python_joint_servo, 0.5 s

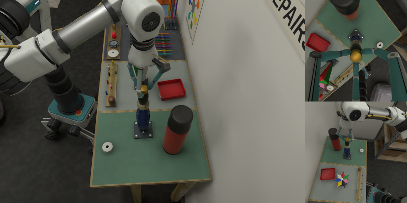R joints 116 35 -87 80 105 -108 -169, 649 -222 333, 0 0 -100, -81 -59 0, 30, tips 0 -21 198, 19 10 199, -19 10 199. Torso joints 320. Base. Camera 788 -625 911, -13 53 -84, 95 30 4
arm.servo_j([2.017, 0.615, -1.526, 1.391, 1.841, -1.888, -2.944])
arm.gripper.move(0.030)
arm.move_thumb(0.000, -0.021, 0.198)
arm.move_index(0.019, 0.010, 0.199)
arm.move_middle(-0.019, 0.010, 0.199)
torso.move(0.320)
base.move(0.000, 0.000, 0.000)

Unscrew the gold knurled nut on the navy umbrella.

arm.servo_j([2.070, 0.613, -1.610, 1.391, 1.886, -1.845, -2.038])
arm.gripper.move(0.045)
arm.move_thumb(0.000, -0.029, 0.199)
arm.move_index(0.025, 0.014, 0.199)
arm.move_middle(-0.025, 0.015, 0.199)
